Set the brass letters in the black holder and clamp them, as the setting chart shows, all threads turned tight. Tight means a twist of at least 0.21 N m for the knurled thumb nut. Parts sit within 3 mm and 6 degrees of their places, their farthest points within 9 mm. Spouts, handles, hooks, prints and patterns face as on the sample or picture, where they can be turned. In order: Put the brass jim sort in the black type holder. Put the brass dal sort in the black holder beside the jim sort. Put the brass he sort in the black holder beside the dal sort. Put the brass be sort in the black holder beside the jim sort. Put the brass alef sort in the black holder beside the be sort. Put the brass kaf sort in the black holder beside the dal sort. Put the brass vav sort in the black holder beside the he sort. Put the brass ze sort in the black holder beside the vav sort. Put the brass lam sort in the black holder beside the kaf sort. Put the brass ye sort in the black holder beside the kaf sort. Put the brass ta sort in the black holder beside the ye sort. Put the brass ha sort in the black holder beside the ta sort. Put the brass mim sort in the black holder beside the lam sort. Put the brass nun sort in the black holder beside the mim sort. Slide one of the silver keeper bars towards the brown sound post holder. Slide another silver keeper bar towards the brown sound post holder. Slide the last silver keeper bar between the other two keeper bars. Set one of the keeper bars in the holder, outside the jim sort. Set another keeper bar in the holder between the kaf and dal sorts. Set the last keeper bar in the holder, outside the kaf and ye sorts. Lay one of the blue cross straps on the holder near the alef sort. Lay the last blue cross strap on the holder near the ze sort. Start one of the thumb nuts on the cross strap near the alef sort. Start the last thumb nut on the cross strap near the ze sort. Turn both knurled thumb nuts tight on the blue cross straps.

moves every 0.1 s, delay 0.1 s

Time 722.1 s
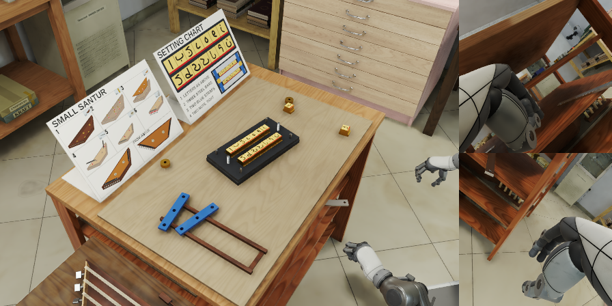C545 R702838548492600504414491550041t514523634i526579635m507580635r489543571e786727547 L601821454465572560536569438000t522452587i519448634m507453581r489457572e661833334

hold
L499501498501500499500
L498504497502499498500
L496510494503497495500
L494515492504496493500
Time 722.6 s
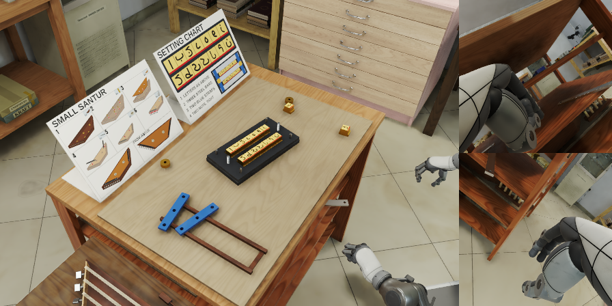C545 R702838548492600504414491550041t514523634i526579635m507580635r489543571e786727547 L600824453467572561540569440000t522452587i519448634m507453581r489457572e664833334

L492519489506495491500
L490522487507494490500
L489523487507494489500
L490523487507494489500
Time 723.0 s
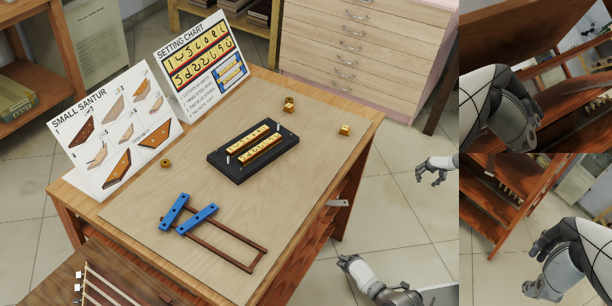C545 R702838548492600504414491550041t514523634i526579635m507580635r489543571e786727547 L596833448472570565555568450000t522452587i519448634m507453581r489457572e672834334

L492521488507495490500
L493518490506495492500
L495512493504496495500
L497506496502498498500
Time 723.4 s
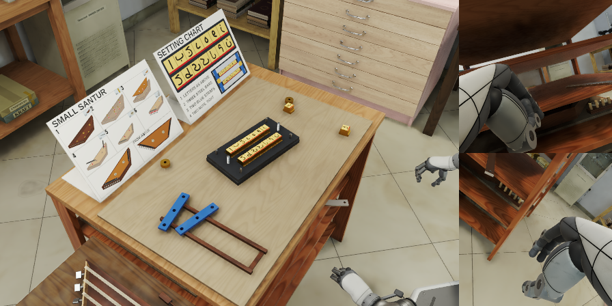C545 R702838548492600504414491550041t514523634i526579635m507580635r489543571e786727547 L593841444476567570566564461000t522452587i519448634m507453581r489457572e679834335

hold
hold
hold
B503502500
B512508500
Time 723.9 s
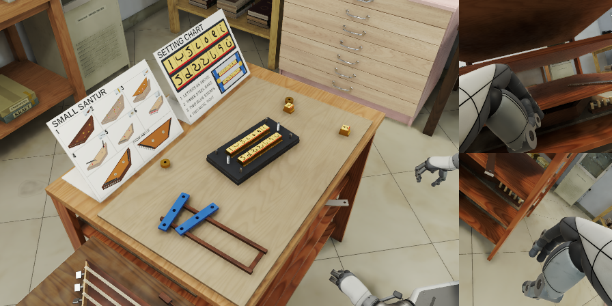C545 R702838548492600504414491550041t514523634i526579635m507580635r489543571e786727547 L593841444476567570566564461000t522452587i519448634m507453581r489457572e678834335

B524517500
B535525499
B543530499
B547533499
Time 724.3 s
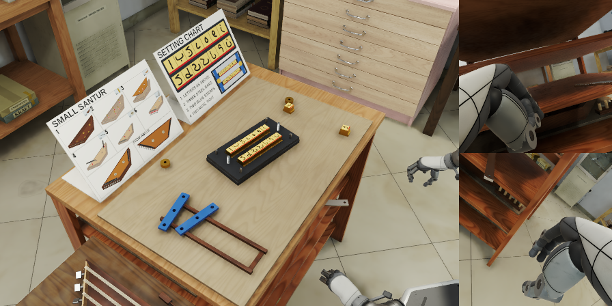C545 R685837548492600504414491550041t514523634i526579635m507580635r489543571e769727546 L575841444476567570566564461000t522452587i519448634m507453581r489457572e661834335

B547533499
B544531499
B537526500
B527519500
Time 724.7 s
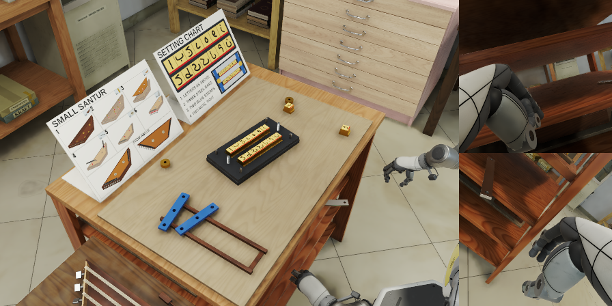C545 R664838548493600504414492550041t514523634i526579635m507580635r489543571e746727546 L554841444477567570566564461000t522452587i519448634m507453581r489457572e638834335

B514510500
hold
hold
hold
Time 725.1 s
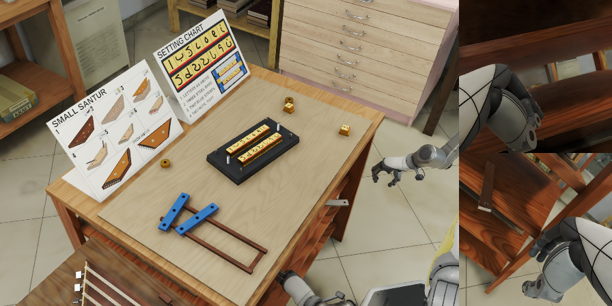C545 R658837548492600504414491550041t514523634i526579635m507580635r489543571e742727546 L548841444476567570566564461000t522452587i519448634m507453581r489457572e634834335

hold
hold
hold
hold
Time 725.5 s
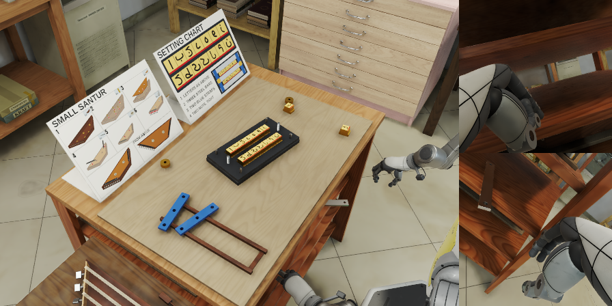C545 R657838548492600504414491550041t514523634i526579635m507580635r489543571e742727546 L548841444476567570566564461000t522452587i519448634m507453581r489457572e634834335

L497499500
L493500500
L486500501500499500500
L479500501501498499500
L471500502501497499500
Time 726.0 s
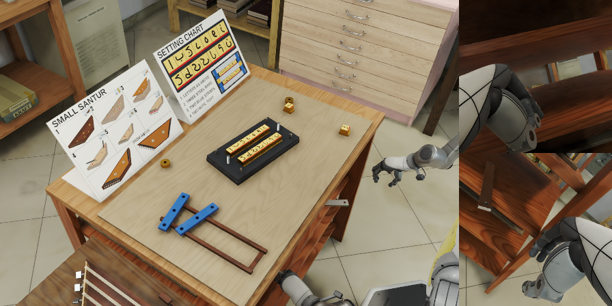C545 R657838548492600504414491550041t514523634i526579635m507580635r489543571e742727546 L544841445476567570566564461000t522452587i519448634m507453581r489457572e629835337

L467500503500497500500
L465499504500497500500
L464499503501496499500
L464500503501496499500
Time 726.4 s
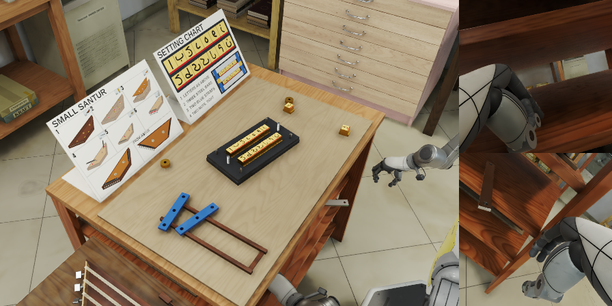C545 R657838548492600504414491550041t514523634i526579635m507580635r489543571e742727546 L529841446474567570569564465000t522452587i519448634m507453581r489457572e618836342

L465500503501497499500
L465499503501497500500
L464499503501496500500
L464500503500496500500
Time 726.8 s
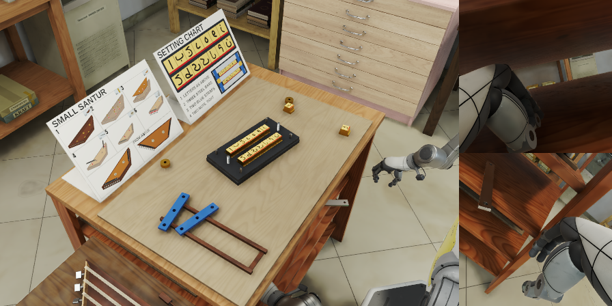C545 R657838548492600504414491550041t514523634i526579635m507580635r489543571e742727546 L511842448471566569571563470000t522452587i519448634m507453581r489457572e608835348

L465500503500496499500
L465500503501497499500
L466500503501497500500
L470499502500497500500
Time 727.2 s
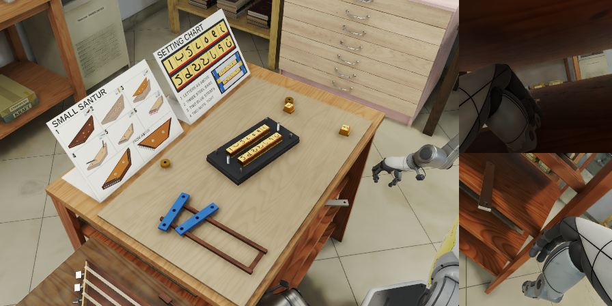C545 R657838548492600504414491550041t514523634i526579635m507580635r489543571e742727546 L497842450469566569573563473000t522452587i519448634m507453581r489457572e597833355

L475499502500497500500
L483499501
L491499500500499500500
L496499499500499500500
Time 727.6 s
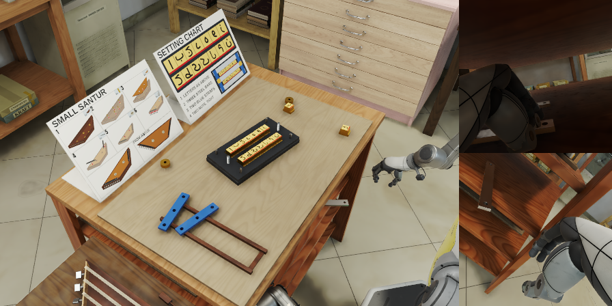C545 R657838548492600504414491550041t514523634i526579635m507580635r489543571e742727546 L488842451467566568574563475000t522452587i519448634m507453581r489457572e592832358

hold
hold
hold
L503502502
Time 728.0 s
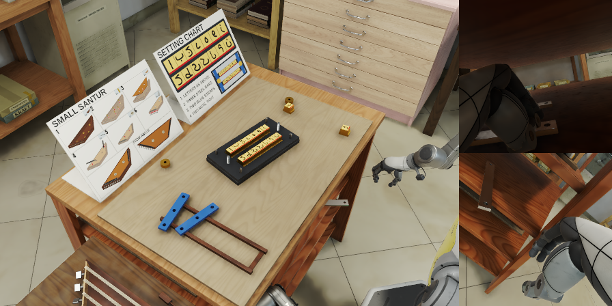C545 R657838548492600504414491550041t514523634i526579635m507580635r489543571e742727546 L487842451467566568574563476000t522452587i519448634m507453581r489457572e592832359

L505504504
L504504504
L503503502501500501500
L502502501
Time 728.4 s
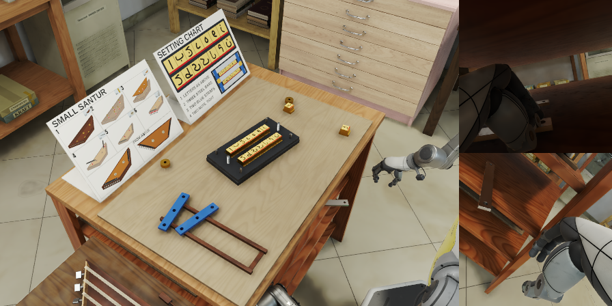C545 R657838548492600504414491550041t514523634i526579635m507580635r489543571e742727546 L489844453466565568574563476000t522452587i519448634m507453581r489457572e594833361

L501503500
L500503500
L500503499
Li500501500
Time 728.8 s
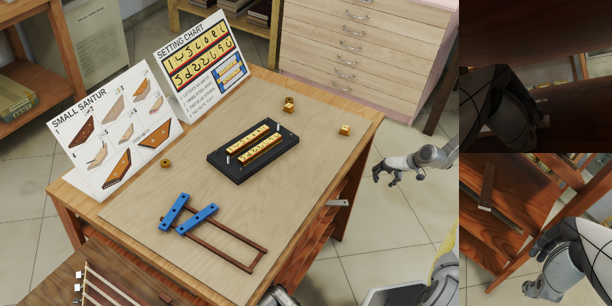C545 R657837548492600504414491550041t514523634i526579635m507580635r489543571e742727546 L489845453466565568573563476000t522452587i519448634m507453581r489457572e594833361

hold
hold
L501502501
L503502503
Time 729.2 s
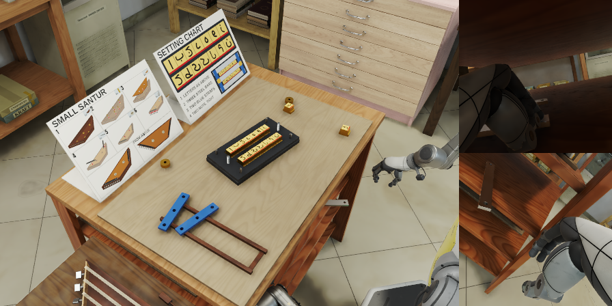C545 R657838548492600504414491550041t514523634i526579635m507580635r489543571e742727546 L489845453466565568573564476000t522452587i519448635m507453581r489457572e594833361

L508502507500502499500
L512502512499504500500
L515502516499505500500
L517501518499505500500
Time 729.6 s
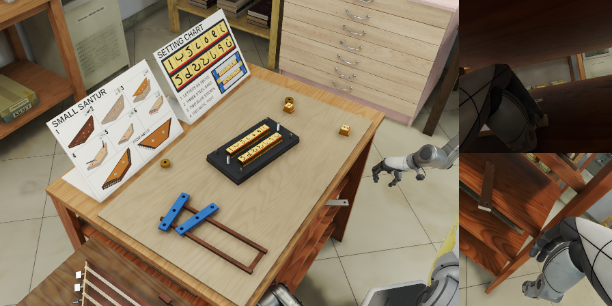C545 R657838548492600504414491550041t514523634i526579635m507580635r489543571e742727546 L493845456468565569572564473000t522452587i518447635m507453581r489457572e595833361

L518501519499505500500
L519501519500506500500i501503499
L519501520500506500500
L519502520499506500500
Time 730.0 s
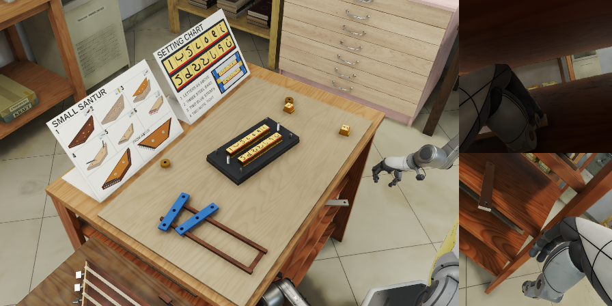C545 R657837548492600504414491550041t514523634i526579635m507580635r489543571e742727546 L501845465474566571569564467000t522452587i519448635m507453581r489457572e595833362

L519502519499506501500
L519502519499506501500
L520499518500506500500
L522498516500506501500
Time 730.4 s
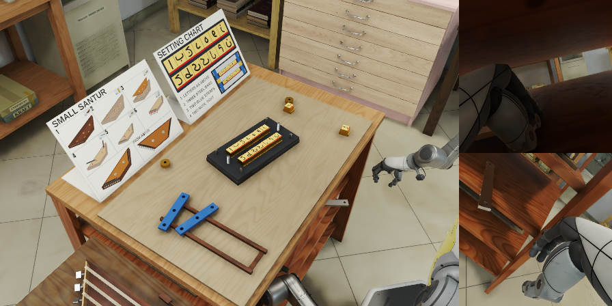C545 R657838548492600504414491550041t514523634i526579635m507580635r489543571e742727546 L510846474479566572566564460000t522453587i519451634m507453581r489457572e595833363

L527499514499506502500i499498501
L531499512498507502500
L533499507498507502500
L532498502499506502500
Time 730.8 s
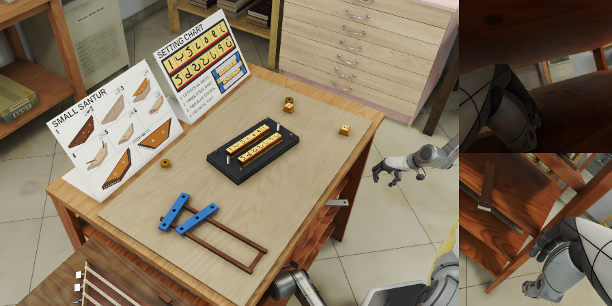C545 R657838548492600504414491550041t514523634i526579635m507580635r489543571e742727546 L523846479484568572559565452000t522452587i519449634m507453581r489457572e597834361

L530499497499505502500
L527499493499505502500
L526500491498504502500
L525499491498504502500
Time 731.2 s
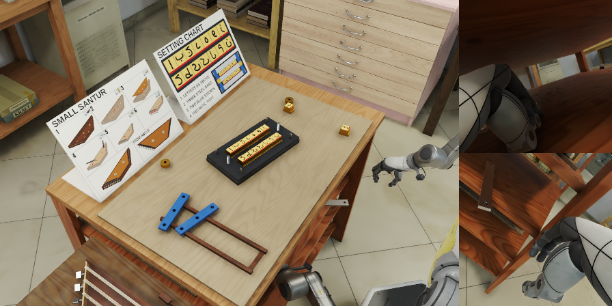C545 R657837548492600504414491550041t514523634i526579635m507580635r489543571e742727546 L535845477486569571554566447000t522452587i519449634m507453581r489457572e602835355

L525499492499504502500
L524499491499504502500
L524499491499503503500
L525499491499503502500
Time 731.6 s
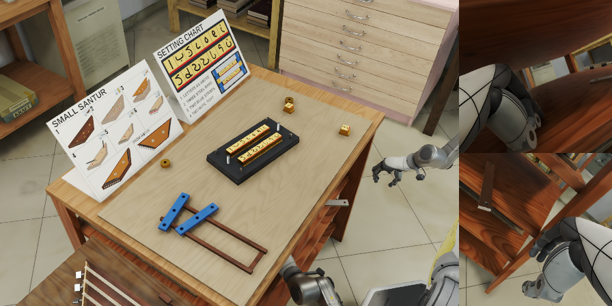C545 R657838548492600504414491550041t514523634i526579635m507580635r489543571e742727546 L544845473487570570549566443000t522452587i519449634m507453581r489457572e607835348

L525499491499504502500
L525500491499504502500
L525500491499503502500
L525499491499503503500
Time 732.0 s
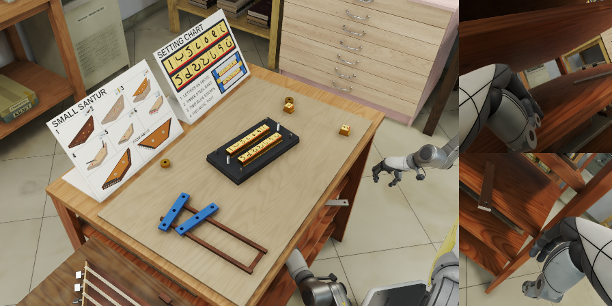C545 R657838548492600504414491550041t514523634i526579635m507580635r489543571e742727546 L555845470488571570544567440000t522452587i519449634m507453581r489457572e612835342

L524499491499504503500
L523499491499504502500
L521499492499503502500
L518500493499502502500
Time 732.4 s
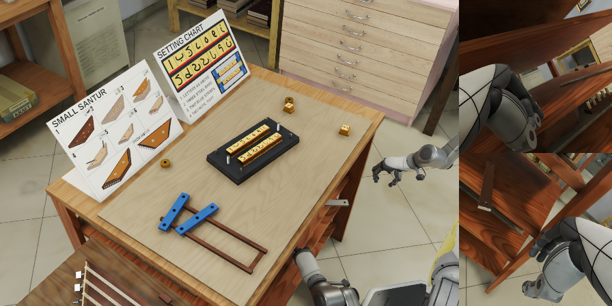C545 R657838548492600504414491550041t514523634i526579635m507580635r489543571e742727546 L566845466488572569539567437000t522452587i519449634m507453581r489457572e617834337

L513500496500502501500
L507500497
hold
hold
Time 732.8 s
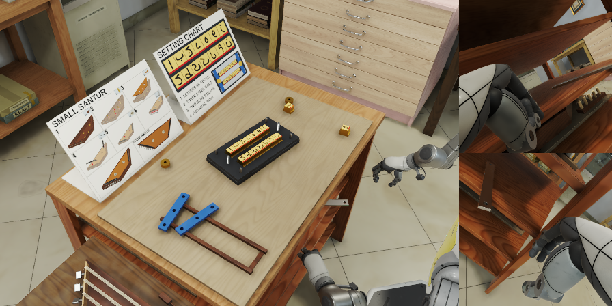C545 R657838548492600504414491550041t514523634i526579635m507580635r489543571e742727546 L570845464488572569536567436000t522452587i519449634m507453581r489457572e619834335

hold
hold
L499497499
L496495498500499500500
L489492496500497499500
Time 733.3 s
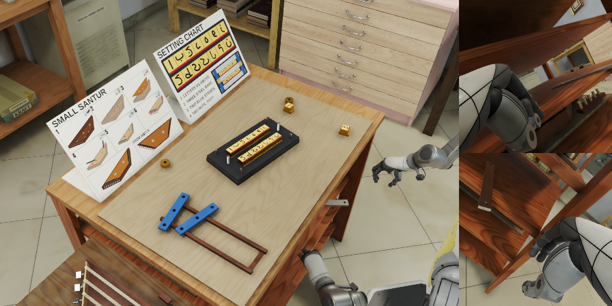C545 R657838548492600504414491550041t514523634i526579635m507580635r489543571e742727546 L570844464488572569537567436000t522452587i519449634m507453581r489457572e619834335

L482491494501496498500
L475493492501495497500
L470496491502493497500
L468498491502493497500
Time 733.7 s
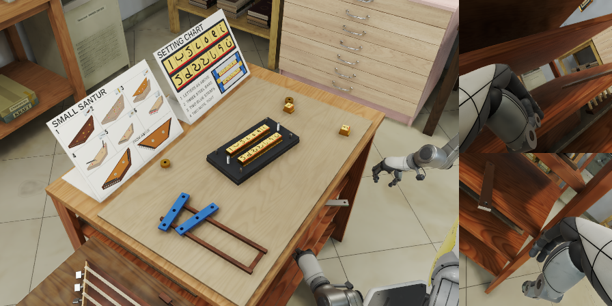C545 R657838548492600504414491550041t514523634i526579635m507580635r489543571e742727546 L561842462487572569543567439000t522452587i519449634m507453581r489457572e616833335

L467499490502493497500
L466499490502492497500
L466500490502492498500
L466500491502493498500
